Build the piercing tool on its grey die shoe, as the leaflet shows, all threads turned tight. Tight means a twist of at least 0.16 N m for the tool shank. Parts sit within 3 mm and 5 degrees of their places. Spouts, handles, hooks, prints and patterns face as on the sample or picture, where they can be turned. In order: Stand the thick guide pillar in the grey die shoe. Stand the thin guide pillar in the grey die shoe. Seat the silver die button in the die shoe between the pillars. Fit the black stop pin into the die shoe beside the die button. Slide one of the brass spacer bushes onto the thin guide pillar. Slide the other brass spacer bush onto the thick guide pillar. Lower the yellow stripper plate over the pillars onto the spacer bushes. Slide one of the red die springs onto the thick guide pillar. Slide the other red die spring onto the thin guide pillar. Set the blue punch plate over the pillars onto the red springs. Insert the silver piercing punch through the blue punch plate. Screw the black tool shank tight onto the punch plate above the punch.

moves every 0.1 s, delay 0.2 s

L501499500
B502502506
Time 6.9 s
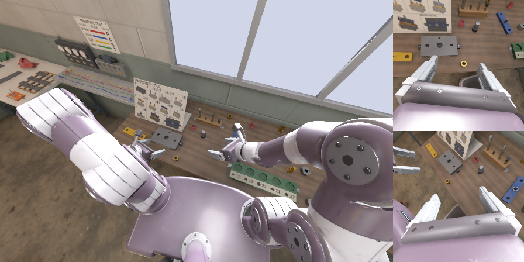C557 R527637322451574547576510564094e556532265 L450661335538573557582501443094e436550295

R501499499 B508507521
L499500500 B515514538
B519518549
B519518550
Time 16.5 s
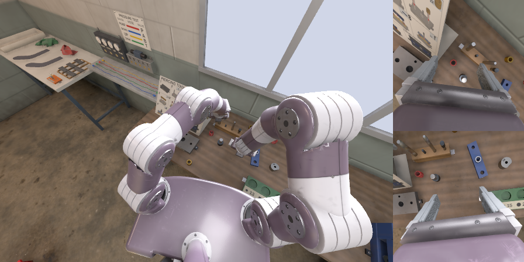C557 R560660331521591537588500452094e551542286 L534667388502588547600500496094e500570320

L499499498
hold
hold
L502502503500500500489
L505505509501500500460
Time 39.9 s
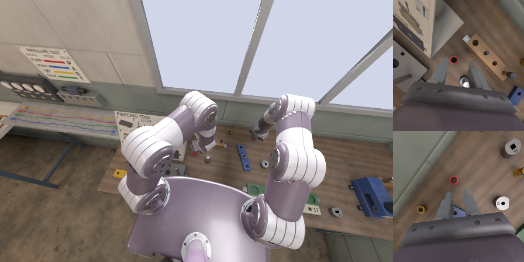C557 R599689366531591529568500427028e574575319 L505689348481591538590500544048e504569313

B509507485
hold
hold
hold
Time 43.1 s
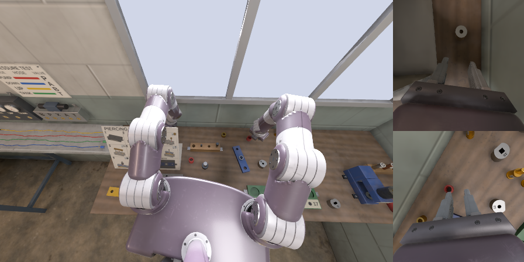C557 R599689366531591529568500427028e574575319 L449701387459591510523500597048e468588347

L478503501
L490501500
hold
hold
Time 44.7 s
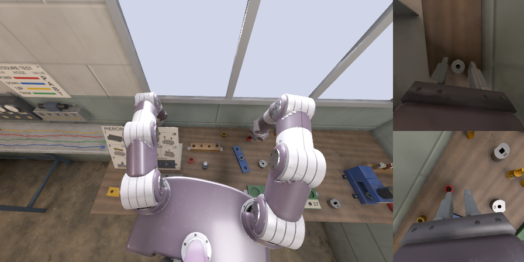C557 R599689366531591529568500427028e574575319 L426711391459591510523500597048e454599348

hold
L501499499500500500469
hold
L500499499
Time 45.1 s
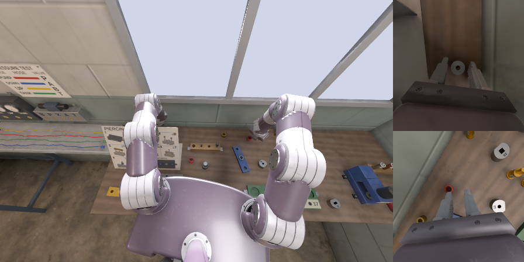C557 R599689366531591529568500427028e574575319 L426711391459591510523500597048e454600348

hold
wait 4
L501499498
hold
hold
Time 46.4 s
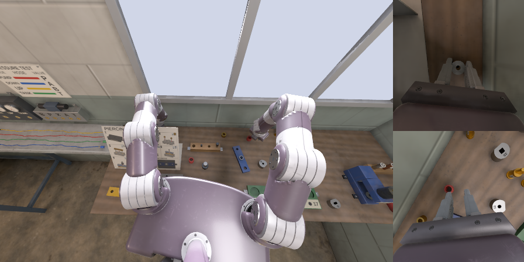C557 R599689366531591529568500427028e574575319 L427710391459591510523500597031e454599348

L533481490
L543483491
L549486493
L551489494500501500500
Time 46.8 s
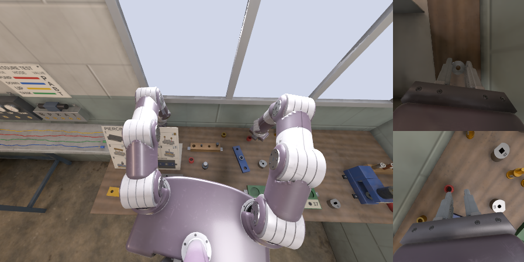C557 R599689366531591529568500427028e574575319 L435703388459591511525500597031e460590347

L550489495500503500500
L550488495500504500500
L550488494500506500500
L550488493500509500500
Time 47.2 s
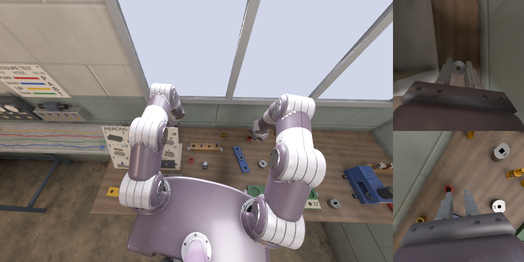C557 R599689366531591529568500427028e574575319 L457698386459591512527500596031e474585345

L549486492500512500500
L545485490500515499500
L538486489499517499500
L533487488499517500500
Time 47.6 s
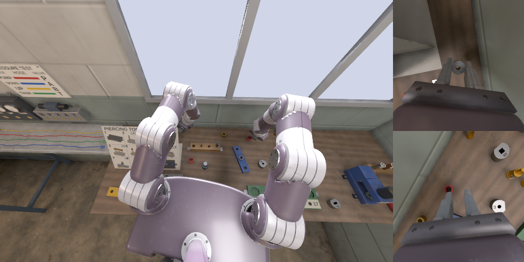C557 R599689366531591529568500427028e573575319 L479692383461590517540500592031e488581340

L529488487500518500500
L526488487500518499500
L523488486500518500500
L522487486500518500500
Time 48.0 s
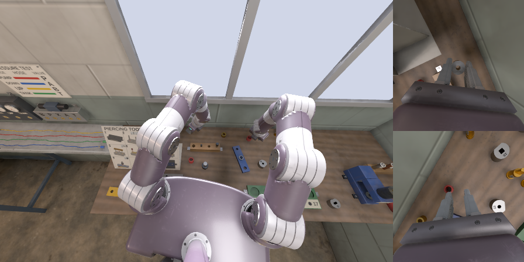C557 R599689366531591529568500427028e573575319 L494687378467590527562500578031e496574333

L521487484499517500500
L521487482500517500500
L519487480500518499500
L518487479500518499500
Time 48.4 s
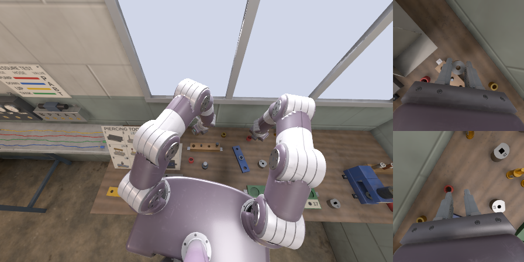C557 R599689366531591529568500427028e573575319 L504682372475591534581500559031e500568326

L517487477499517500500
L516487476499517500500
L514487476500517500500
L512488476500516500500
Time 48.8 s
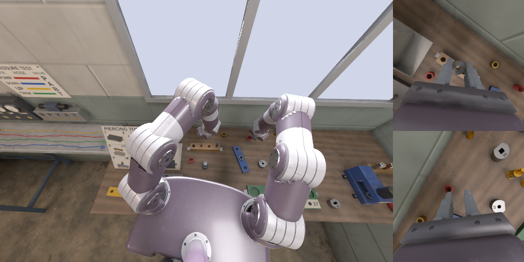C557 R599689367531591529568500427028e573575320 L512677365484590540593500538031e502561317

L509491480500513500500
L505493487500509500500
L501496494
hold
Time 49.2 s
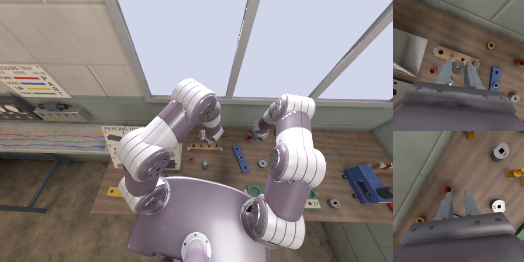C557 R599689367531591529568500427028e573575320 L518672355494590542599500513031e501556309

hold
hold
hold
hold
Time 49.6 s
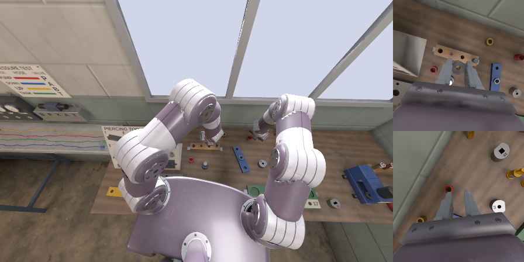C557 R599689367531591529568500427028e573575320 L519671353496591542600500508031e501555308

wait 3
B498500503
B494499511
B488498523
B481498535
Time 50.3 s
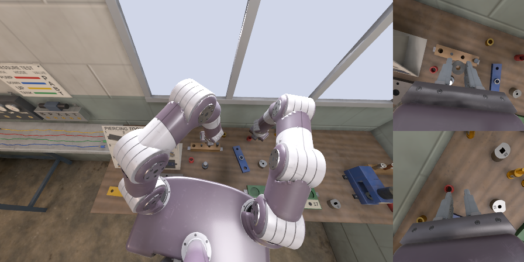C557 R599690366531591529568500427028e573575319 L519671352496591542600500508031e500555308

B475497546
B470495555
B466494563
B462494570
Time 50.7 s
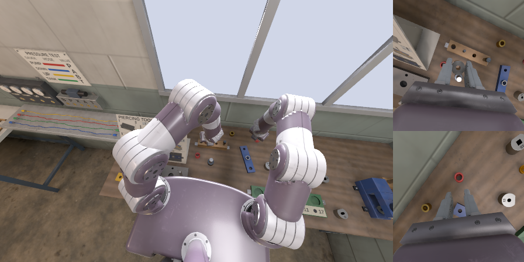C557 R599689366531591529568500427028e575575319 L519671352496591542600500508031e502555309

B461494573
B460493575
B459493576
B460494574
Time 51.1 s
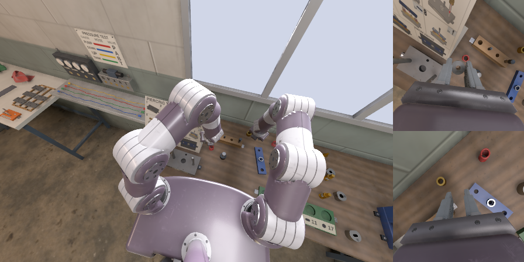C557 R599689366531591529568500427028e576575320 L519671352496591542600500508031e503555310

B463494570
B467494563
B470495555
B475497546
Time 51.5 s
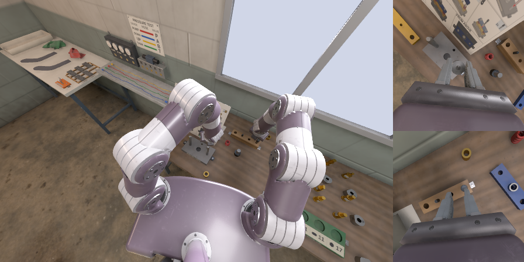C557 R599689367531590529568500427028e576575321 L520671353496590542600500508031e503555311

B482498535
B487498524
B494499511
hold
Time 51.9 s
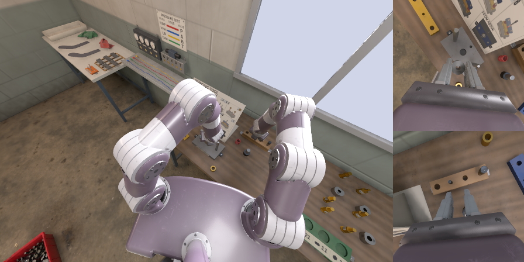C557 R599689367531591529568500427028e575575321 L519671353496590542600500508031e502556310

hold
hold
hold
hold
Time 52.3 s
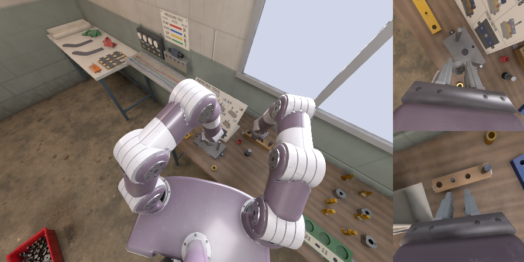C557 R599690367531591529568500427028e573575319 L519671353496591542600500508031e500556308

R500503501 L501503503500502500500
R502509507 L505509511500504500500
R505516514 L511518521499508500500
R507519518 L514526527499511499500
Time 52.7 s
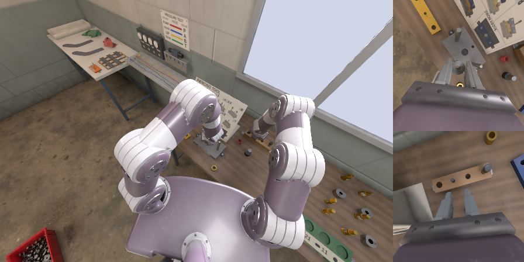C557 R600691368531591529568500427028e574576321 L520672355497591542600500506031e501556310

R505516515 L513533525500513499500
R503510509 L510538518501513499500
R500503503 L506540510501513499500
R499499500 L504539504501513499500
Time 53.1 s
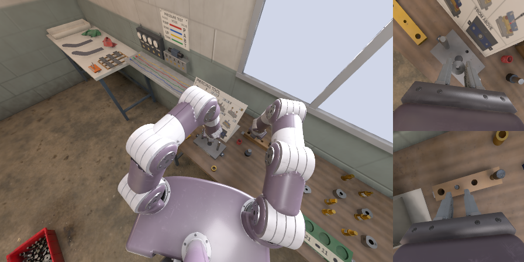C557 R602699374531591528568500427028e575584324 L525686364504591541599501490031e503568317

L502529501501510499500
L500520500501507499500
L499508499
L499501498500501500500
